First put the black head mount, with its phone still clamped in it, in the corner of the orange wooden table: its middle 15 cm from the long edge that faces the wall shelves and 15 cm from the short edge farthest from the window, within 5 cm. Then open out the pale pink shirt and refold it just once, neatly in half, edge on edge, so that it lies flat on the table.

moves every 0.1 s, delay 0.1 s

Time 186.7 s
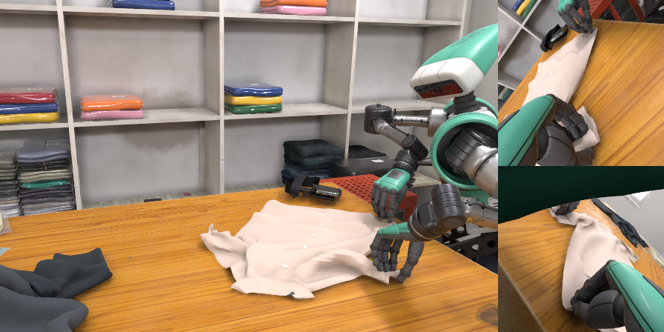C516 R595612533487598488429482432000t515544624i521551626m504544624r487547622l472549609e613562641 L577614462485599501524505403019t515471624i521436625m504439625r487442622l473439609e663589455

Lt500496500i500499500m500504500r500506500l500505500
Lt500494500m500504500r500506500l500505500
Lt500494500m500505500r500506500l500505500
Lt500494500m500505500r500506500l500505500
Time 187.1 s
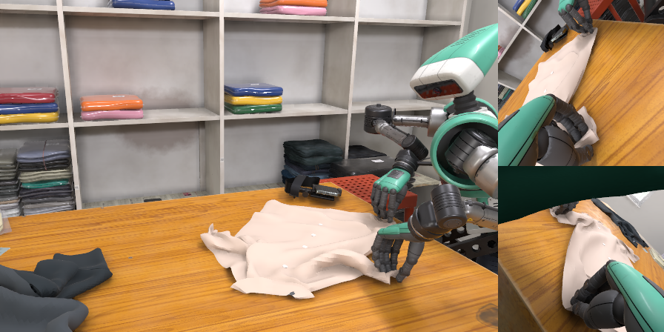C516 R596612533487598488429482432000t515544624i521551626m504544624r487547622l472549609e613562641 L577614461485599501524505403014t515468625i521435625m504443625r487449622l473446609e663589455

Lt500492500m500505500l500505500
Lt500491499m500506499l500504500
Lt500490499m500506500
Lt501489498m500506499
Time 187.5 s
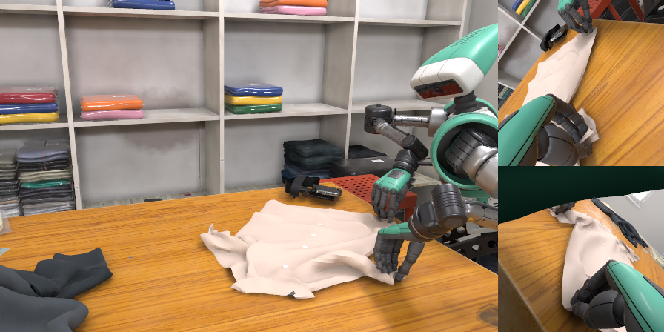C516 R596612533487598488429482432000t515544624i521551626m504544624r487547622l472549609e613562641 L577614461485599501524504403007t514464626i521436625m504447626r487453622l473451609e663589455

Lt501490499m500502499
Lt501492498m500503498r500495500l500497500
Lt503478491i500507498m500508496l500495500
Lt505463481i499516495m501513494
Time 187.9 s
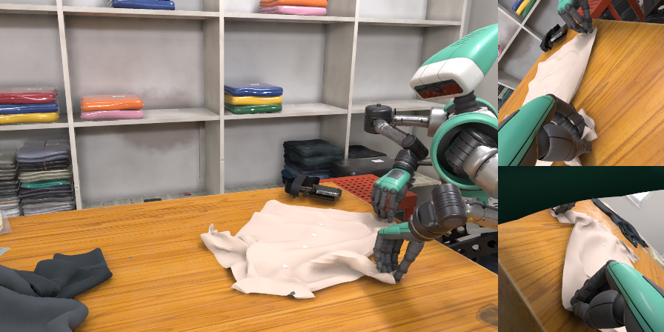C516 R596612533487598488429482432000t515544624i521551626m504544624r487547622l472549609e613562641 L577614461485599501524505403003t514460625i521437625m504447627r487450622l473449609e663589455

Lt507455472i499521492m502517491
Lt505459474m502517491
hold
hold
L500499499500500499500
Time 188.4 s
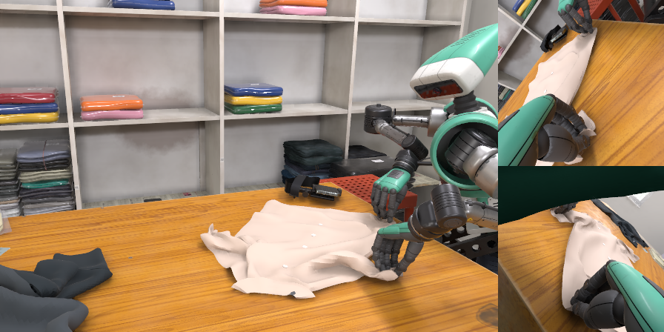C516 R596612533487598488429482432000t515544624i521551626m504544624r487547622l472549609e613562641 L577613461484599501524505403000t516455624i520440624m504446627r487448622l473446609e663590455

L500489499
L500480499
L501473500t505464478i500517493m501517491l500501500e496492495
L503469502500499500500t503471484i500513495m501515492r500501500e497490495
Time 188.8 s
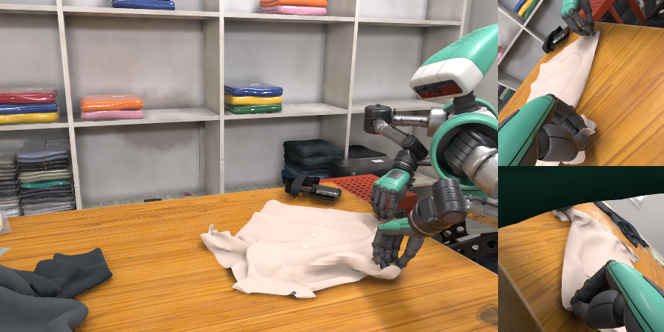C516 R595612533487598488429482432000t515544624i521551626m504544624r487547622l472549609e613562641 L577610461485599501524505403000t516453623i520439624m504446627r487448622l473446609e662589454

L504465503499498500500t502479490i500509497m500513494e498489495
L506463504498497499500t501483492i500507498m500512494
L507461504
L507461504498498499500t501479490i500510497m502512494
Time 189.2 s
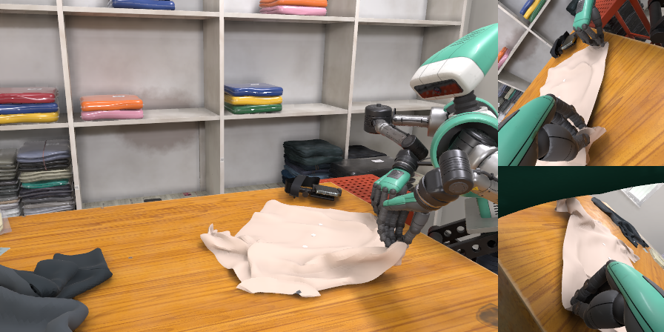C516 R595612533487598488429482432000t515544624i521551626m504544624r487547622l472549609e613562641 L579594462486599499527503404000t517453623i521438625m503447627r487449622l473447609e660584452

L507461504498497499500t501481491i499509497m502511494
L507463504t501477489i499511496m502512494e494486493
L506467504499498500500t500484493i499508498m502511495
L505476503t500482491i499509497
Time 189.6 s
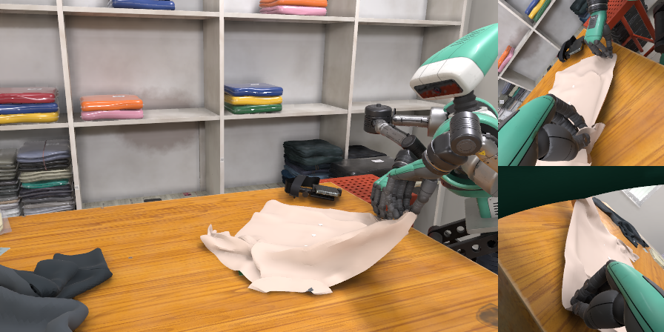C516 R595612533487598488429482432000t515544624i521551626m504544624r487547622l472549609e613562641 L582579463487599497529501404000t517452623i521438625m504447628r487449622l473447609e658579449

L502488501t500484492i499508497
L501497500
hold
hold
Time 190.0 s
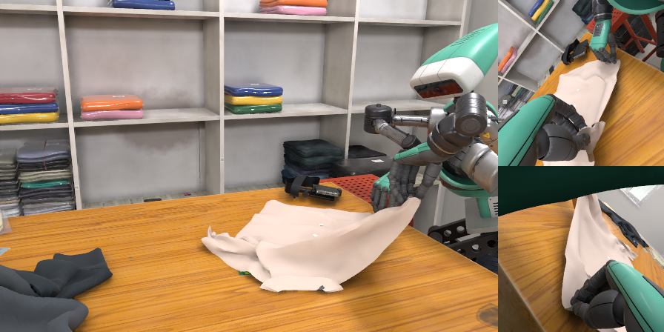C516 R595612533487598488429482432000t515544624i521551626m504544624r487547622l472549609e613562641 L583574464486599496530500405000t518452623i521437625m504447628r487449622l473447609e657578449

hold
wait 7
L508510497
L517522495500501500500
L523529494500502500500
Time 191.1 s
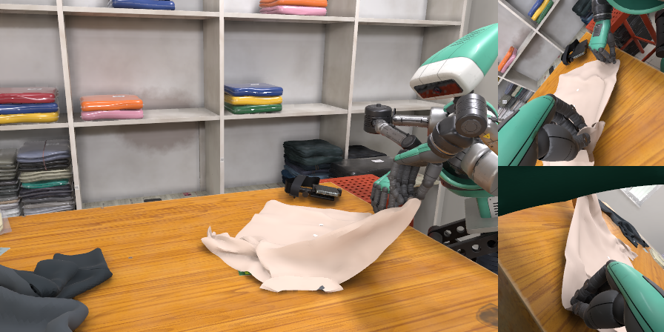C516 R595612533487598488429482432000t515544624i521551626m504544624r487547622l472549609e613562641 L584576464486599496530500405000t518452623i521437625m504447628r487449622l473447609e658579449

L523529495500502500500t500480490i500511497m500512494e526515516
L521530495500502500500t501476487i500513496m500514493e529504516
L519530495t502472484i499515495m501515492e528500516
L517529495500502500500t503469481i499518493m503514492e524505516
